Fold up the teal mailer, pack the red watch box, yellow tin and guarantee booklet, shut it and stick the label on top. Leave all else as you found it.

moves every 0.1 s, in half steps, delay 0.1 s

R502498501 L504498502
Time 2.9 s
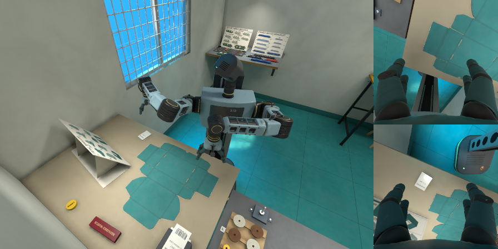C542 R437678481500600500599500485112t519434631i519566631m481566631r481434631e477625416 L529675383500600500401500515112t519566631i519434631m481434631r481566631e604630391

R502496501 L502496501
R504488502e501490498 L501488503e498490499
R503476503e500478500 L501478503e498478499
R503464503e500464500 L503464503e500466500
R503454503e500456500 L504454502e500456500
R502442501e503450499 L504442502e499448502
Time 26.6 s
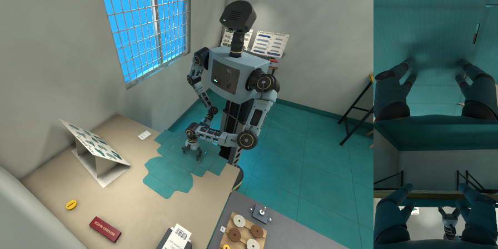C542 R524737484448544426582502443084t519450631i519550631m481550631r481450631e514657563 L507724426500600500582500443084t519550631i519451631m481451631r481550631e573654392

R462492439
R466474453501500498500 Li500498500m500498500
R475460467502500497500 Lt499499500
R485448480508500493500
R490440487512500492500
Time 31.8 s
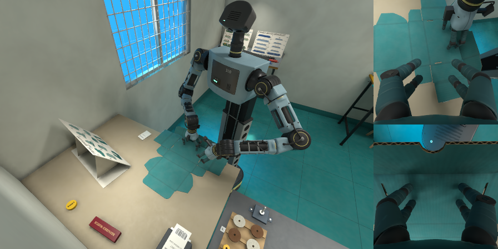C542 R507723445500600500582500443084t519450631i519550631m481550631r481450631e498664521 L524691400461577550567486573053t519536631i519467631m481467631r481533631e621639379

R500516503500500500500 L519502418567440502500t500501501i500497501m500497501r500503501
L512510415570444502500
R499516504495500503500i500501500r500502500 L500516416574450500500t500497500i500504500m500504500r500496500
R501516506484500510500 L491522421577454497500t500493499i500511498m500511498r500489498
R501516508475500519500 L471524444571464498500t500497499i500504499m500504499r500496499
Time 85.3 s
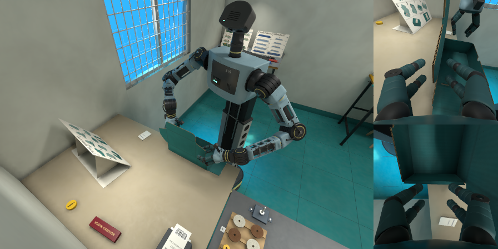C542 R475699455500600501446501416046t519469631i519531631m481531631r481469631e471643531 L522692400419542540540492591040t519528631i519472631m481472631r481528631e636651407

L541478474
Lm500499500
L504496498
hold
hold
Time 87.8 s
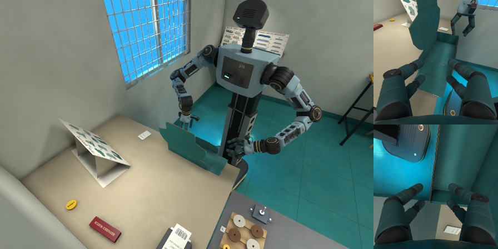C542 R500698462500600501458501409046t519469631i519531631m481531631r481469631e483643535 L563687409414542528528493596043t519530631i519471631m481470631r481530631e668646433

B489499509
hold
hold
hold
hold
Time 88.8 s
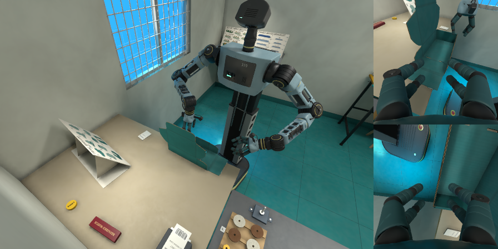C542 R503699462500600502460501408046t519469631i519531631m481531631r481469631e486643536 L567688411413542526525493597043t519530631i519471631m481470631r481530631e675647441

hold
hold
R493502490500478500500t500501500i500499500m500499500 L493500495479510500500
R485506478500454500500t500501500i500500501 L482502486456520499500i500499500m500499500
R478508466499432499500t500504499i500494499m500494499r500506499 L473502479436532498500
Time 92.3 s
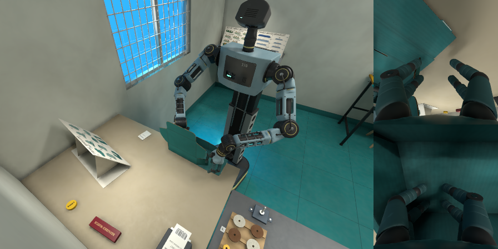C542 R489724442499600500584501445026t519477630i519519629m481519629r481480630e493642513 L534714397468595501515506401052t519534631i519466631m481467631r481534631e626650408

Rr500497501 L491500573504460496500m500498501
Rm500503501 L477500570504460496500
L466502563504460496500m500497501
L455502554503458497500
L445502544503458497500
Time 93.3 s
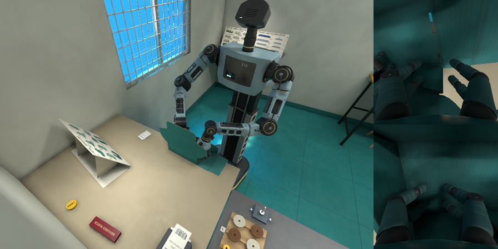C542 R489724442499600500584501445027t519477630i519520630m481520630r481480630e493642513 L518715416477597488570508429052t519534631i519466631m481466632r481534631e608659422

L504466504500502500500
L517448509
L516440512
L508454509500502500500m500501500
hold
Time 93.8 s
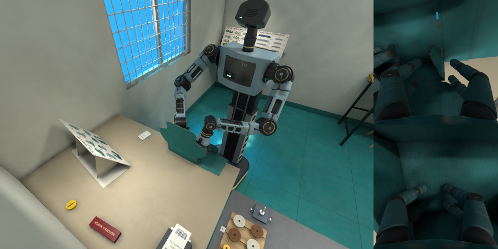C542 R489724442499600500584501445027t519477630i519520630m481520630r481480630e493642513 L518706418477596488571509430052t519534631i519466631m481464631r481534631e607658422

L501494501m500502500
hold
hold
hold
hold
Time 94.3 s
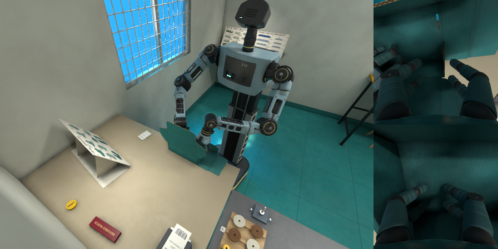C542 R489724442499600500584501445027t519477630i519520630m481520630r481480630e493642513 L518704418477596488571508430052t519534631i519466631m481466631r481534631e607658421

L499500499
hold
L499500499
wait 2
L528492510506480500500
L560484521514456501500
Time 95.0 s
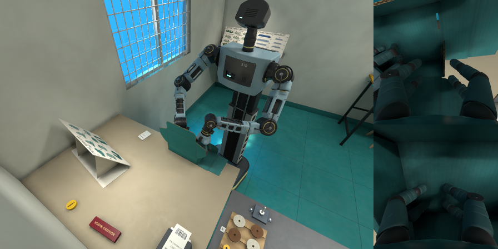C542 R489724442499600500584501445027t519477630i519520630m481520630r481480630e493642513 L518704418477597488571508430052t519534631i519466631m481466631r481534631e607658421

L589478533521436500500
L603474536524426497500e572534540
L609472539524420494500
L613472541524416494500
L613474541523416493500
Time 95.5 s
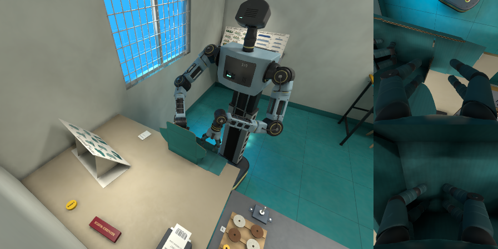C542 R489724442499600500584501445027t519477630i519520630m481520630r481480630e493642513 L536699424481598493594516469052t519534631i519466631m481466631r481534631e620664427

L610480541522416491500
L599512537518424490500
L581546532515434489500
L551570521509456492500
L521578508504478496500
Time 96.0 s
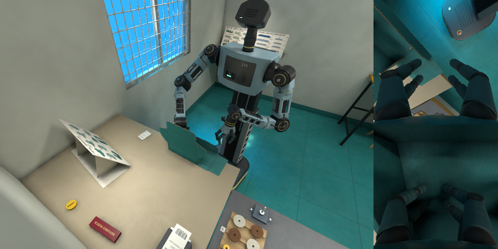C542 R489724442499600500584501445027t519477630i519520630m481520630r481480630e493642513 L559699433489599499595511530052t519534631i519466631m481466631r481534631e637667440

L500570497
L488558487
L476534471500502500500
L465514459501504499500
L456502454501508499500
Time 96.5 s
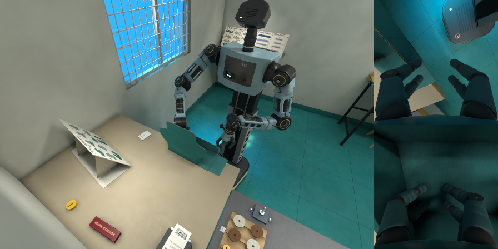C542 R489724442499600500584501445027t519477630i519520630m481520630r481480630e493642513 L560713432491600500592508539052t519534631i519466631m481466631r481534631e639667443

L448498458503510497500
L441498470500510497500i500499501
L437498484502510496500
R503512503 L435498502502512496500
L435500518502514496500
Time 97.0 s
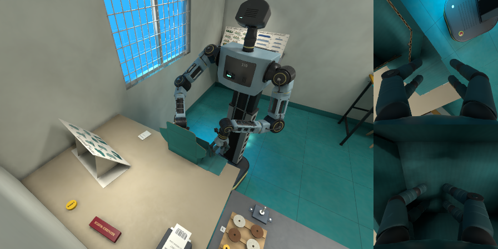C542 R489724441499600500583501445027t519477630i519520630m481520630r481480630e493642513 L548713424494600502594505533051t519534631i519467631m481466631r481534631e626667437

L440500532502514496500i500498500
L448500544502512496500
L456500550503512497500i500498500
L466500552503512497500
L476500551501510499500
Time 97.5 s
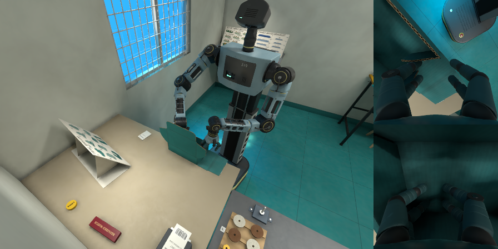C542 R489724441499600500584501445027t519477630i519520630m481520630r481480630e493642513 L536713431498600504597501523051t519534631i519467631m481466631r481534631e612666438

L486498545501508499500i500498500
L495486521
L497468494500500500500
L495448480
L495440480
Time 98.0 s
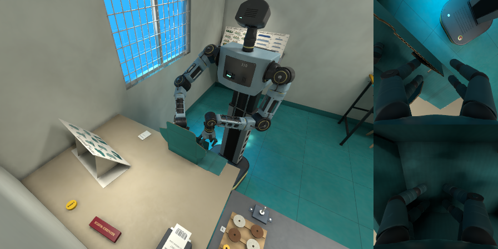C542 R489724442499600500584501445027t519477630i519520630m481520630r481480630e493642513 L532711438499600505598500518053t519534631i519464631m481466631r481534631e608666440

L495454488i500501500
L497476494
hold
Li500501500
hold
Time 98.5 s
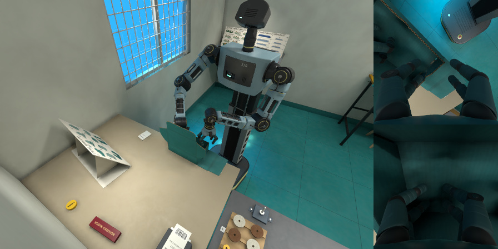C542 R489724442499600500584501445027t519477630i519520630m481520630r481480630e493642513 L531703435499600505598500519053t519534631i519465631m481466631r481534631e606665438

hold
hold
L506500503497502500500
L529498514481512503500
L558500525462526505500
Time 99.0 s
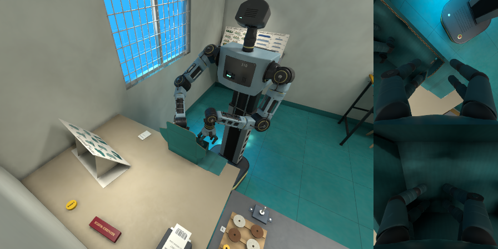C542 R489724442499600500584501445027t519477630i519520630m481520630r481480630e493642513 L532703435499600504598500518053t519534631i519465631m481466631r481534631e606665438

L586512535443536506500
L603530536433542504500
L609558525429542505500
L607582514427540506500
L605600502430540512500
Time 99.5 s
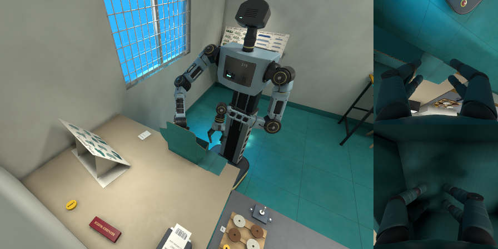C542 R489724442499600500584501445027t519477630i519520630m481520630r481480630e493642513 L549707440490593465599507491053t519534631i519465631m481466631r481534631e626667435

L599606494431542516500
L591606485431544519500
L578600475431546522500
L549584453438542521500
L518566430448534517500
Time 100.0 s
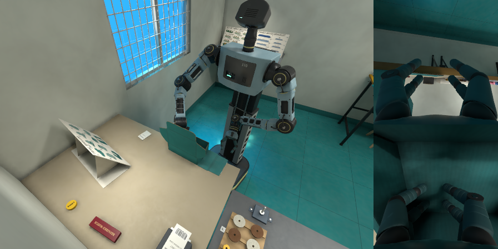C542 R489724442499600500584501445027t519477630i519520630m481520630r481480630e493642513 L570729437463560429590505457053t519534631i519465631m481466631r481534631e643663432

L487538423467520511500
L471514429
L463496439496502501500e482492471
L464486446
L476466465503500497500
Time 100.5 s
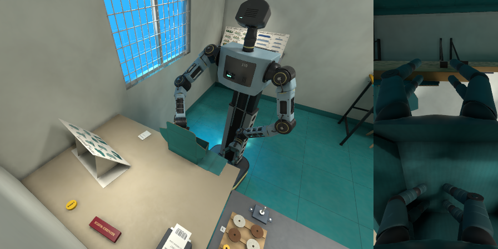C542 R489724442499600500584501445027t519477630i519520630m481520630r481480630e493642513 L568737422447537424582500443053t519534631i519465631m481466631r481534631e640663430

L490446482507500496500
L494426497513500491500
L490416501516500488500
L481414503522500485500
L473414503526500481500e511468458
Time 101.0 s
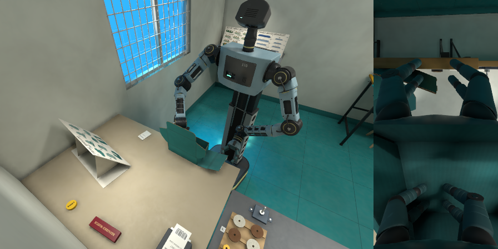C542 R489724441499600500583501445027t519477630i519521630m481520630r481480630e493642513 L565725418449545427582500442053t519534631i519465631m481466631r481534631e644658422

L464420505532500479500m500500501e496472460
L459426505535500476500
L456436508537500475500
R503512506 L453446508537500475500
L451452509538500474500
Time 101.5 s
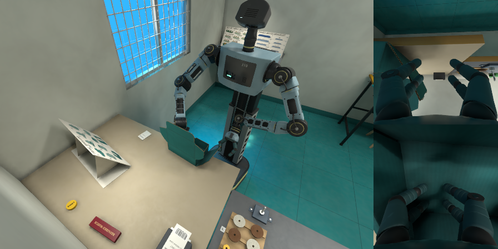C542 R489724441499600500583500445027t519478630i519522630m481521630r481479630e493642513 L558709419459569441582500442053t519534631i519465631m481467631r481534631e644652413

L450456507538500474500m500498500
L443460506540500472500
L436466504540500472500
L432468502538498474500
L429472502538498474500
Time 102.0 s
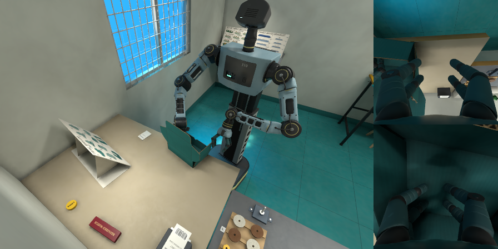C542 R489724441499600500583500445027t519479630i519522630m481522630r481477630e493642513 L548700421475590464581499442053t519534631i519465631m481467631r481534631e631652410

L426480502535498476500m500497500
L425488503534500478500
L427498506531500480500
L430502509526500484500m500496500
L437512517520500487500m500495500
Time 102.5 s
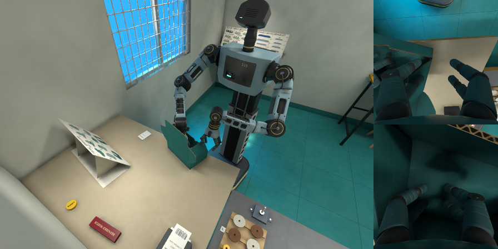C542 R489723441499600500583500445027t519479630i519522630m481522630r481477631e493642513 L532697421493599489582499442053t519534631i519465631m481468631r481534631e610652412

L444520518515500492500m500493500
L461534516m500492500
L477546510i500496500m500491500
L491552502500498500500i500495500
L500552497i500495500m500493501
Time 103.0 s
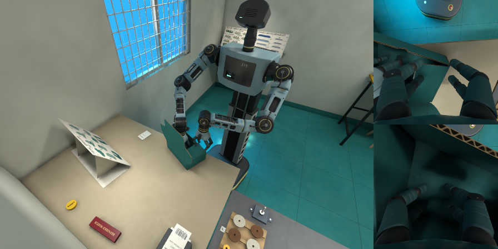C542 R489723441499600500583501445028t519478630i519522630m481522630r481476631e493642513 L522702425500600500581500442049t519534631i519469631m481467630r481534631e598651417

L505550493i500495500m500494501
L509548492t500499500i500499500m500498501r500499500
L513556491t500496500i500506501m500508500r500493500
L515562489t500492499i500514500m500516498r500487499
R494502497500500500500 L496502498500500500500t500492499i500516500m500516498r500487500
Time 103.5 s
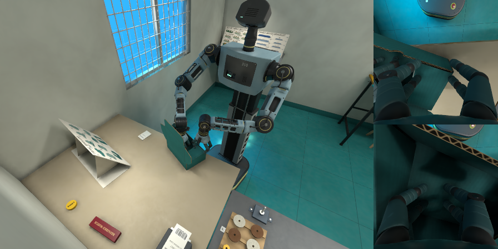C542 R490723442499600500584501445028t518478630i519522630m481522630r481477631e493642513 L522707425498600502581503442051t519533631i519465629m481463631r481533629e599652418

Lt500498499i500511501m500507499r500493501
Lt500505501i500504502m500496501r500501502
Ri500501501 Lt500508501i500493502m500491502r500504502
L501506501499500499500i500490502m500490502
R503504503 Li500490501m500491501r500504501
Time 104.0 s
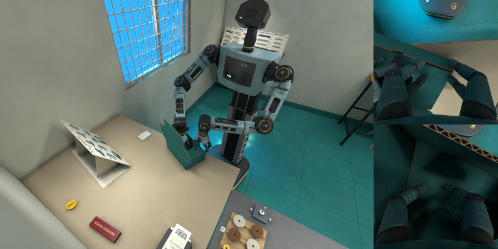C542 R489723441499600500584501446028t519478631i519522630m481522630r481477631e493642513 L522707424498600502581503442043t519531631i519472630m481472630r481532630e599652417

Li500491501m500493500
R503506503 L503504500
R503510503 L501496499499502499500
R503514503 L496490493499506499500r500503501
L487490482499514499500i500501500m500499500
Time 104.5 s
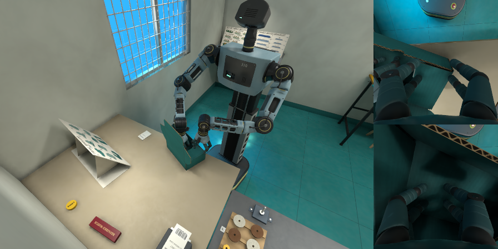C542 R489723441499600500584501445028t519477631i519522630m481523630r481477631e493642513 L521706425498600502581503441055t519534631i519463631m481463631r481534631e599652417

L476492473499520499500i500503500r500499500
L469496466499526499500i500504499m500501500
L468496464497526500500
R501514504 L466496463496526498500m500502500
L466496466496528498500i500502500
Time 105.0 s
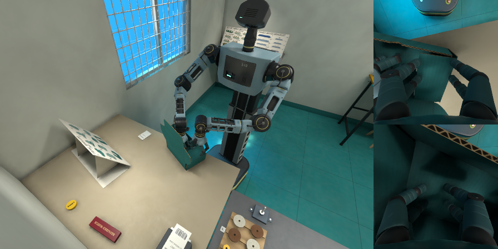C542 R489723441499600500584501445028t519477631i519522630m481522630r481477631e493642512 L517704419499600501571501430053t519534631i519465631m481464631r481535631e593647416

L469496466496528498500m500502500
L473498470497524500500
L483498481
hold
Li500501500
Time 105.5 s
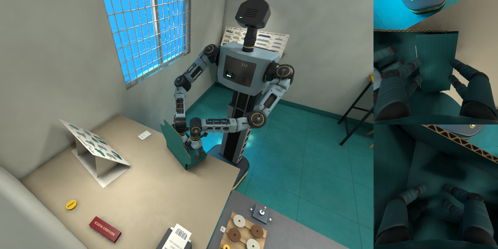C542 R489723441499600500584501445028t519477631i519522630m481522630r481477631e493642513 L510704412500600500557499418052t519534631i519466631m481466631r481534631e586642417

hold
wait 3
L500504500
hold
hold
hold
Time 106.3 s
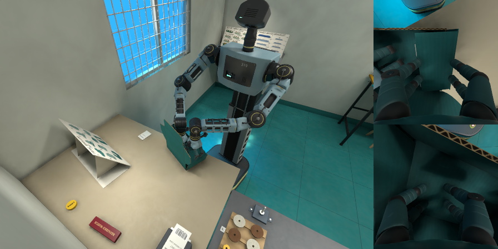C542 R489723441499600500584501445028t519477631i519522630m481522630r481477631e493642513 L510704412500600499557499418052t519534631i519466631m481466631r481534631e586642417

L505502493501500501500t500503500i500498501m500497500r500502500
L509502489t500506500i500494501m500495500r500505500
L509504486504500502500i500493500m500495500
L508504490506500503500t500505500i500493500m500495500r500505500
L506504492506500503500t500504500i500493500m500495500r500505500
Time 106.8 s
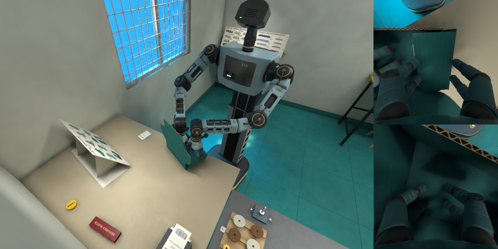C542 R489723441499600500584501445028t519477631i519522630m481522630r481477631e493642513 L511704411499600501557501418061t519539631i519461632m481462631r481538631e587642416

L506504492506500503500t500505500i500492500m500494500r500506500
L505504493506500503500i500492499
L505504493507500505500t500503500i500493499m500496500r500504500
L503508494512500511500t500502500
L503514494519500515500t500501500i500498500r500501500
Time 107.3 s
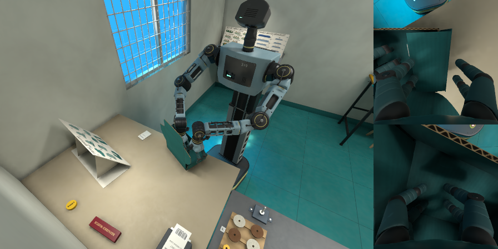C542 R489723441499600500584501445028t519477631i519522630m481522630r481477631e493642513 L512705409497600505557506418077t519545631i519452631m481455631r481544631e589643415

L503518497525500518500m500501500
L500518500523500517500t500497500i500504500m500501500r500497500
L498514504516500512500i500505500
L495508507t500495500i500506500r500496500
L494504508t500496500i500506500r500496500
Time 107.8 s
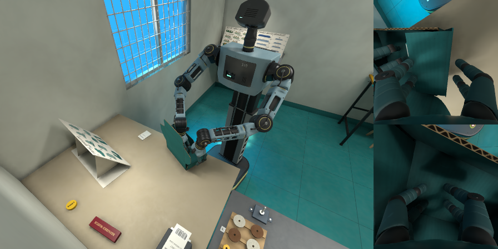C542 R489723441499600500584501445028t519477631i519522630m481522630r481477631e493642513 L512708409485597521555525420075t519543631i519452631m481454631r481544631e594646414

L494502508t500495500i500506500r500496499
L494502508t500496500i500506500r500496499
L494502508t500495500i500506500r500495500
L494502508t499500500i500506500r500495500
L494504508t500499500i500501500m500501500r500499500
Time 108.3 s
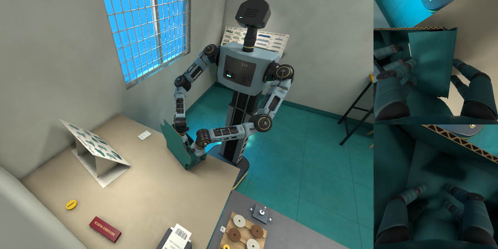C542 R489723441499600500584501445028t519477631i519522630m481522630r481477631e493642513 L511708411484596522555527421064t519538631i519458631m481454631r481538631e593646415

Lt500490498i500517499m500517499r500485498
L498502504t500479496i500532494m500533495r500470493
Lt500472492i500545487m500541490r500459486
Lt500485496i500526492m500525494r500474491
Lt500485497i500509499r500478493
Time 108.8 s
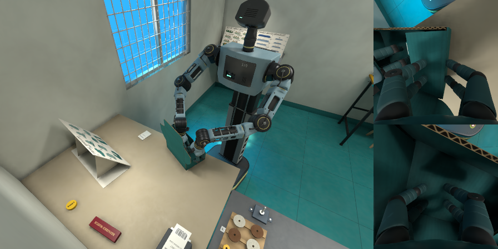C542 R489723441499600500584501445028t519477631i519521630m481522630r481476631e493642513 L511709411485596521555526421024t518523628i519483627m481482628r481523629e593646415

Lt500495501i500492505m500495503r500490498
Lt500501503i500485507m500488505r500498501
Lt500503502m500487504r500500501
Lt500498501i500496503m500494503r500496501
Lt500498500m500497501r500497500
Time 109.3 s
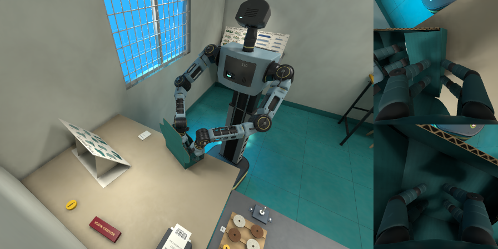C542 R489723441499600500584501445027t519477630i519520630m481521630r481477631e493642513 L510709411485596522555527421020t518517630i519481629m481482629r481517629e593646415

Lt500499500i500501500m500498501r500498500
Lm500497501r500499500
Lt500500501
Lt500499500i500500501m500499500r500499500
Lt500500499i500499500m500501499r500500499
Lt500502499i500497500m500499499r500502499
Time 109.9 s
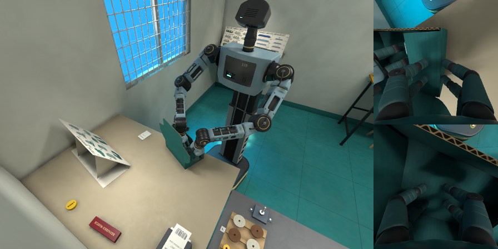C542 R489723441499600500584501445027t519477630i519520630m481521630r481477631e493642513 L510708411484596522555527421022t518517631i519480631m481478630r481518630e593646415

Lt500505500i500495500m500496500r500504500
Lt500515501i500485501m500487501r500515501
Lt500516501i500481500m500488501r500518501
Li500481500r500514501
Li500486499m500495500r500507500
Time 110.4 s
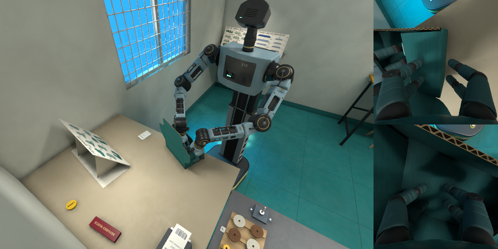C542 R489723441499600500584501445027t519477630i519520630m481522630r481477631e493642513 L510709412485596522555527421052t518533631i519465631m481468631r481532631e593646415

Li500499500r500502500
Li500505500m500497500
L497508503493500493500i500507501m500497501
L494516508482498486500
L495524507473498479500
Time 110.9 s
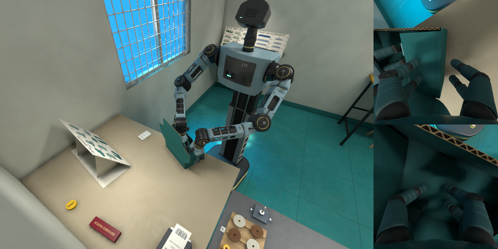C542 R489723441499600500584501445027t519477630i519520630m481521630r481477631e493642513 L510709412486597520555524420057t518535631i519462631m481464631r481536631e592646415

L499530501467498476500t500499500i500502500m500501500r500498500
L502528496471500480500t500497500i500504500m500504500r500496500
L504522496481500488500t500494499i500509499m500510499r500491499
L504516496489500494500r500492499
R503514503 L504514496t500494500i500509499m500510499r500491499
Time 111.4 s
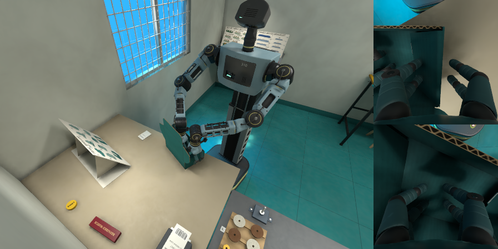C542 R489723441499600500584501445027t519478630i519520630m481522630r481478631e493642512 L510715412500600501557501418047t518531630i519468631m481467631r481530631e585644420

L503512494t500494500i500508499m500509499r500493499
L503510494t500494500i500508499m500509499r500494499
L503510494t500495499i500508499m500509498r500494499
L504510496t500495499i500508499m500508498r500495499
L504510496i500507499m500508499r500495500
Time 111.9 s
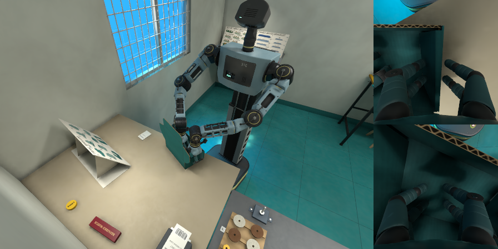C542 R489723441499600500584501445027t519478630i519520630m481522630r481478631e493642513 L511717411500600499558499418031t518523630i519476630m481475630r481521629e584644421

L504510496t500497500i500506499
L503510494t500497500i500507499m500507499r500496500
L505512493t500496500i500507499m500507498r500496499
L505512493i500508499m500508498r500495499
L506512492t500497499i500509498m500509498r500495498
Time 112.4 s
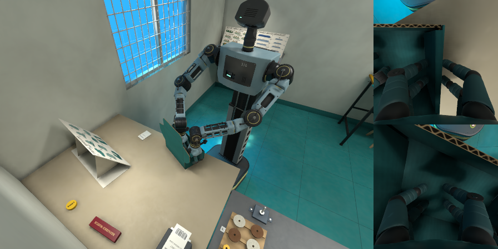C542 R489723441499600500584501445027t519478630i519521630m481522630r481478631e493642512 L510718411500600500557500418021t518517629i519480629m481480629r481516629e584644421

Lt500497499i500510498m500510498r500494498
Lt500497499i500511497m500510497r500493497
R503498503 Lt500496499i500512497m500512497r500492497
R503472503 Li500513496m500513496r500490496
R504440502 Lt500495498i500514495m500514495r500489496
R506412503t500499500i500502500m500502500r500499500 Li500514495m500514495r500487495
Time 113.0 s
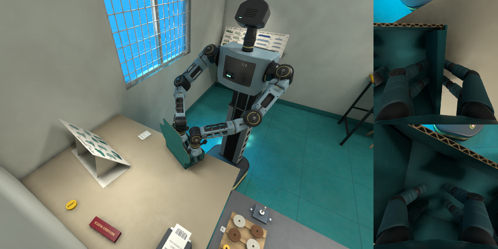C542 R489721441499600500584501445029t519477631i519522631m481522630r481477631e492642513 L510718411500600500557500418018t518516629i519482629m481482629r481515629e584644421

R505400506 L507510496t500493497i500515495m500515494r500486494
R505398512i500501500r500499500 Lt500492497i500515495m500516494r500485494
R497412527 Li500516494m500517494r500484493
R489430548 Lt500491496i500517493m500518493r500483492
R488456546 Lt500490496i500519493m500519493r500481492
